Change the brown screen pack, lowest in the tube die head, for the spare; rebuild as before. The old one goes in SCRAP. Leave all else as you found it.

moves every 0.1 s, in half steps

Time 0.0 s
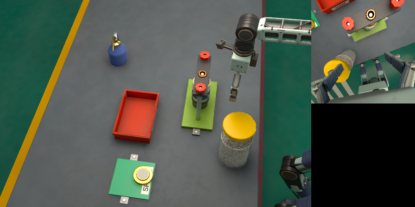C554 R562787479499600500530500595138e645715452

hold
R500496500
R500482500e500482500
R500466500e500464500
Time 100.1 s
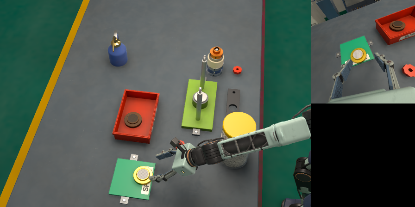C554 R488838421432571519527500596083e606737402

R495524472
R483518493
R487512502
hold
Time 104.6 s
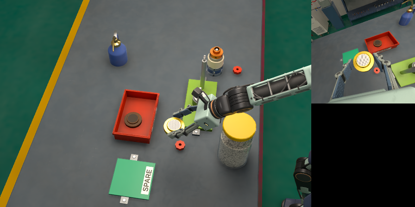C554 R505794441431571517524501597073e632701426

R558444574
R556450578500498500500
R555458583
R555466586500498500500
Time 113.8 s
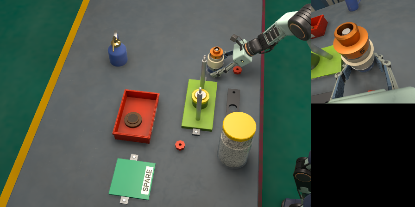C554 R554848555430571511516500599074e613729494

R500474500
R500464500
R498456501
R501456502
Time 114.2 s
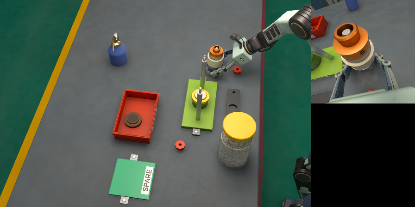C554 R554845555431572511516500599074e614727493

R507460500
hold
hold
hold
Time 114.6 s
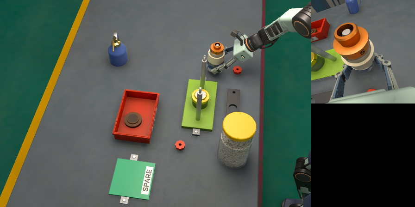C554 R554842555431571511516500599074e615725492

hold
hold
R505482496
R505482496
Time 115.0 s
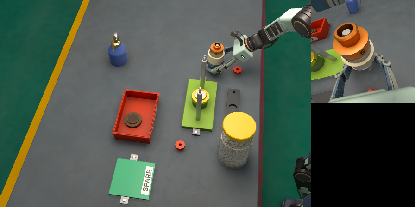C554 R554842555431571511516500599074e615725492

R505482496501500504500
hold
R506486498
hold
R506484495
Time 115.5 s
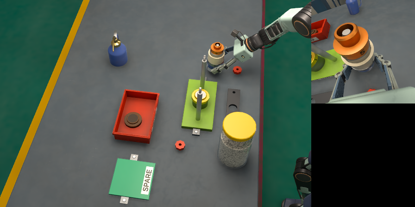C554 R554841555430571511516500599074e615724492

R506478488
R506472481
R505464469
R508458460
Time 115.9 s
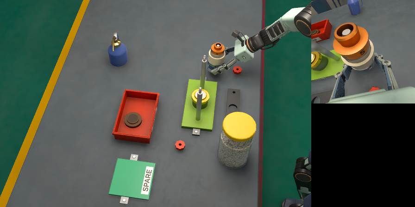C554 R554839551430571511516500599074e616721489

R508450450
R507442438
R506436427
R505438415
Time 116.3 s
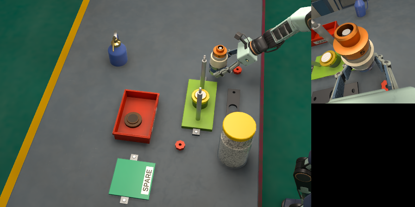C554 R555830539430571512516500599074e621711480

R505444408
R504454406
R502466410
R498478415
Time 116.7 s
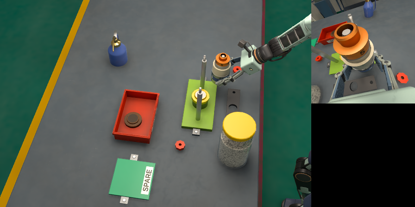C554 R555823519430571512517500599074e629702468

R495486425
R493492439
R489494454
R484494467
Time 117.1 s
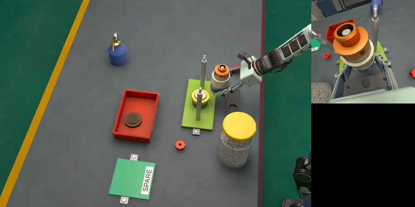C554 R553824507430571512516500599074e630700461

R476492478
R469490488501500502500
R456490497
R452490502
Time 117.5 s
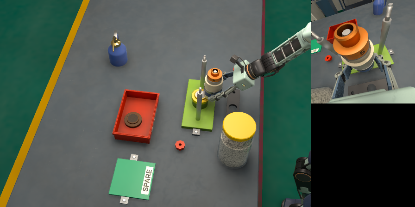C554 R544825503431571512516500599074e626702460

R453488507
R463484507
R476484505
R488482504
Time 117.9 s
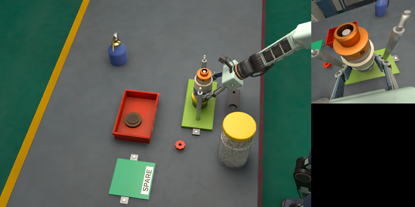C554 R535826504431571511516500599074e621705461

R497484502
R503484500
hold
hold
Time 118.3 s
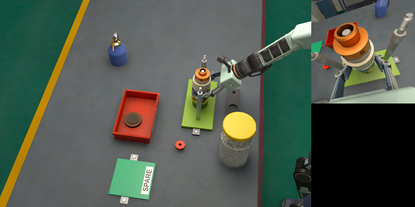C554 R534826505430571512516500599074e620706461

R507492500
R507500500
R506504501
R504500499
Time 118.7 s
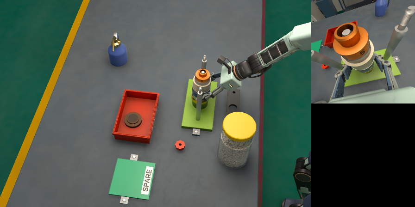C554 R534828505430571512516500599074e618707461

R506500498
R506498498
R506494498
hold
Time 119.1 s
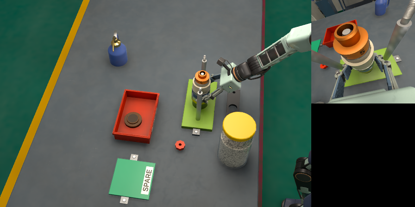C554 R534830505430571511516500599074e617709461

hold
R506488498
R502498499500500500510
R502496499500500500509
hold
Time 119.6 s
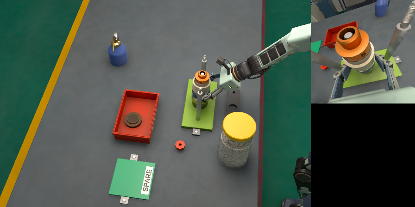C554 R533829505430570511516500599083e617708461

R506508498
R506506498
R518504497
R533502494e514490502
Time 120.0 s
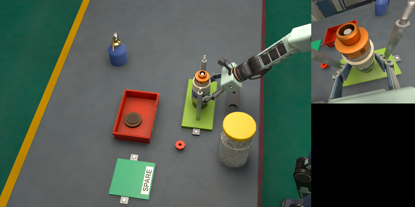C554 R535830505430571511516500599083e617708461

R553500491
R570498491500500500489
R576500497499500498500
R572502507499500496500
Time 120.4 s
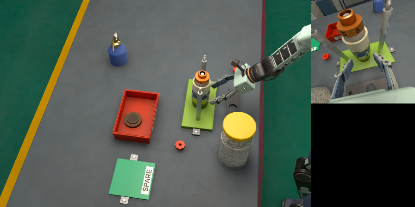C554 R549830503430571512516500599072e622704460

R553506536499500488500
R534510561496500481500
R524510584495500476500
R524510588494504475500
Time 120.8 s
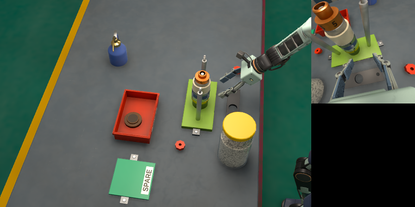C554 R558832515439579510516500599072e626704467

R531510564495512472500
R536510536495522472500
R536508509495530472500
R537506493493534473500
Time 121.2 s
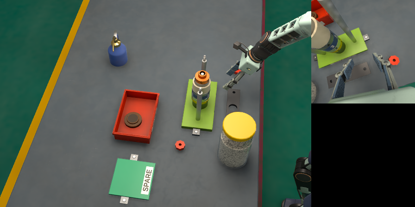C554 R565834524458590513530501595072e624705466

R533504484492538476500
R526504478490542480500
R518504470489552481500e452528416
R510502463487562482500e446540408
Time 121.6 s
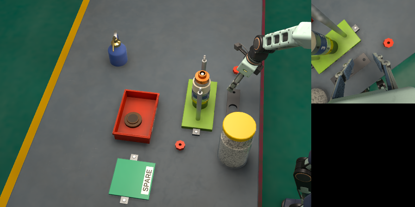C554 R571835521475595516555501584072e616708451

R500498456486572483500
R492496451485580486500
R489496447483584490500
R489498447481586494500
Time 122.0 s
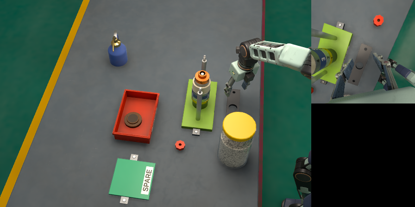C554 R570834511493599513590500544072e607718435

R489504451480582497500e471538469
R488512457483572497500
R491524470490548500500
R497528485494522502500
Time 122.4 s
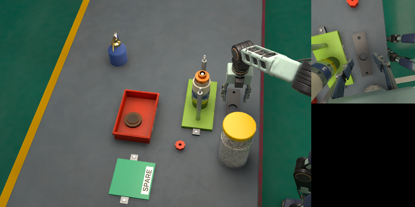C554 R568836500500600501599500487072e601725430

R502518496
hold
R500500500
hold
hold
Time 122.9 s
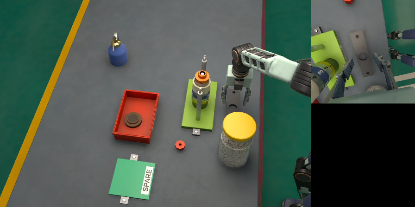C554 R568839500500600500599500484072e600725431

hold
R498502501
R498504501
hold
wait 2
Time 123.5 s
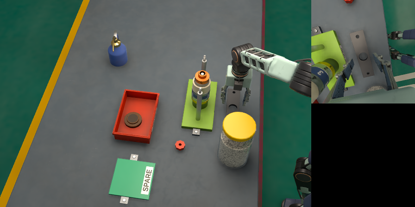C554 R568839500500600500599500484072e600726431

R500510500
R500524497
R499536496
R499540496
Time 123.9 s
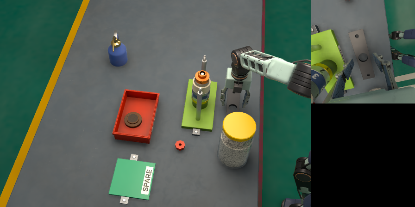C554 R568844499500600500599500484072e599728432

R500532500
R501522502
R500510500
hold
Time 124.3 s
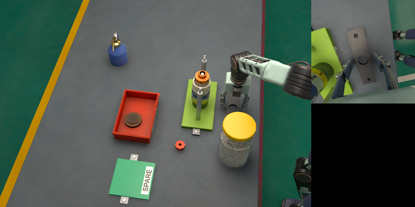C554 R568849499500600500599500484072e597730433

hold
R500500500500500500460
R500500500500500500460
R500500500500500500460
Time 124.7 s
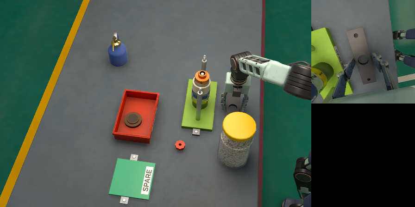C554 R567849499500600500599500484060e597730433

R500500500500500500460
R500500500500500500460
R500500500500500500490
R500500500500500500490
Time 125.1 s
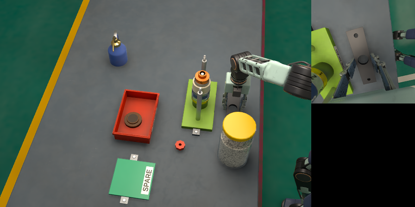C554 R567849499500600500599500484053e597730433

R500500500500500500490
R500496500
R500488500
R500478500e506494491
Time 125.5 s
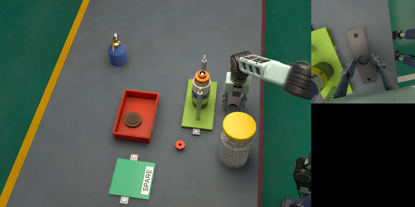C554 R567848499500600500599500484053e597730432

R500472500
R500474500
hold
hold
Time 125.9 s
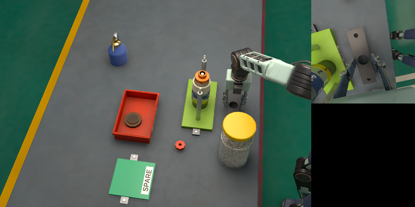C554 R567844499500600500599500484053e598728431

hold
hold
R498482504
R497466510
R493440517
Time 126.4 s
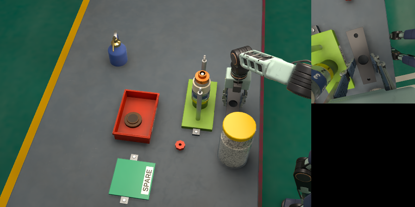C554 R567841500500600500599500484053e599727432

R489420523
R487406527e517476507
R487398529e517478507
R487400529
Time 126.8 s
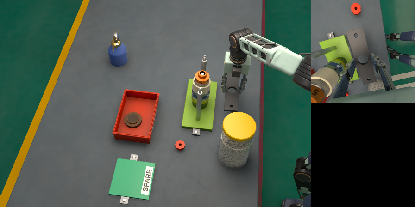C554 R565826505500600500599500484053e603722433

R485396531
R481396528
R475400523
R458408513
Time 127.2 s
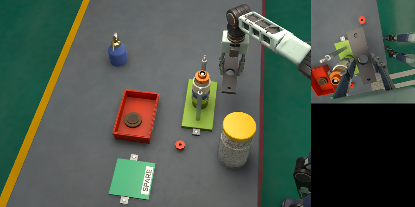C554 R562804511500600500599500484053e606717438

R441414501e488510521
R427426488
R417438481
R413460479
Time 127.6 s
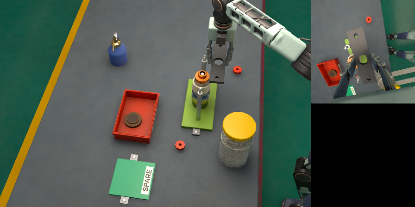C554 R546785510501600500599499484053e602721443

R413482482
R417510484
R423526489
R440526496
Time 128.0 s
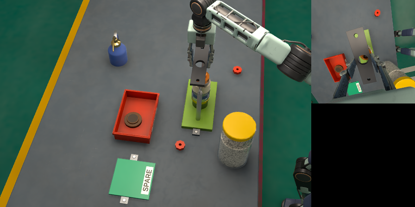C554 R528786507501600500599499484053e595731452

R461514501
R482504503
hold
hold
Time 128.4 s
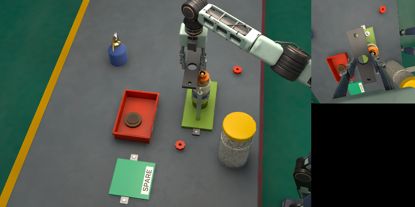C554 R523789507500600500599500484053e593735456

hold
hold
R516494498
R534494495
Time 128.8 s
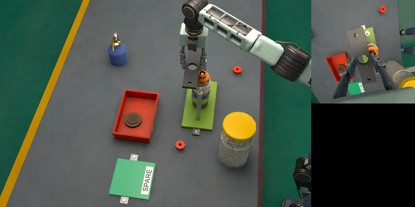C554 R524789507500600500599500484053e593734454

R546496492e515470452
R549500492
R533506494
R516512496
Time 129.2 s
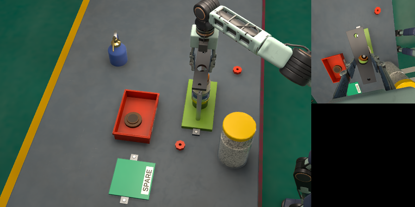C554 R533790506499600500599501484053e597728445

R504516499
R502520499
R500522500
R500522500
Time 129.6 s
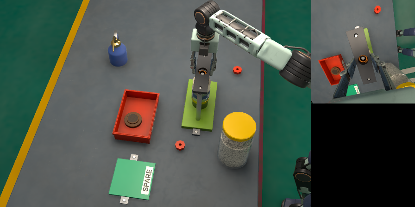C554 R533795505500600500599500484053e596729444

R502520499
R502514499
R502506499
hold
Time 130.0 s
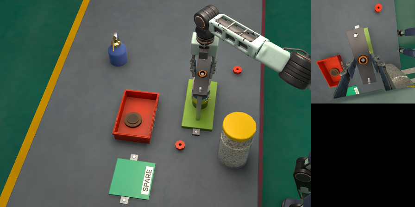C554 R533799505500600500599500484053e596729443

hold
R500502500500500500519
hold
hold
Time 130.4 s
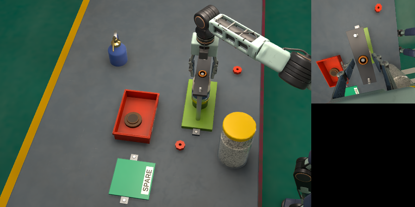C554 R533799505500600500599500484072e596730443

hold
R500498500
R500484500
R502466499500498500481
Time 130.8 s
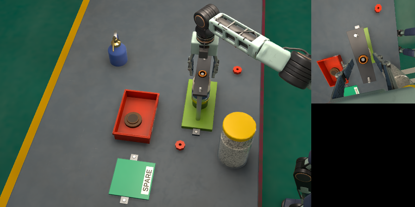C554 R533797505500600500599500484072e596729444

R500442490500488500500
R495426476500474500500e514480502
R490434455500456500500e514480492
R485454435499442498500e515482479
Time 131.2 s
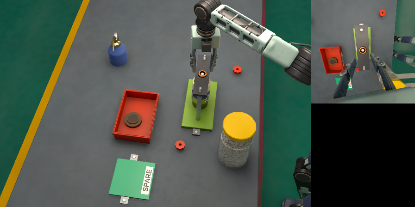C554 R532783498500600500600500509053e599725443

R476486416499434498500e512488469
R468512407500428500500e507496463
R463526398500426500500e505502459
R463528398500424500500e502506462
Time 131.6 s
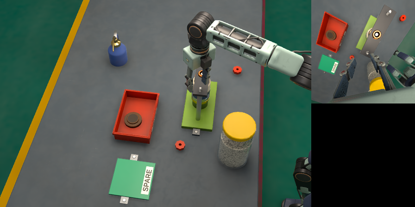C554 R525786478500600501581500559053e601723436

R464536403498422501500e498508467
R464548410497422500500e493516470
R464566420499424498500
R466580436500426500500
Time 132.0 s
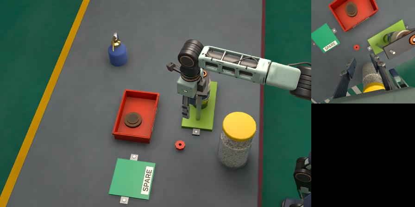C554 R518795461501600500541499591053e599727429

R471594457498432501500
R478600476498440501500
R479608488498444501500
R481608494498448501500e476544500
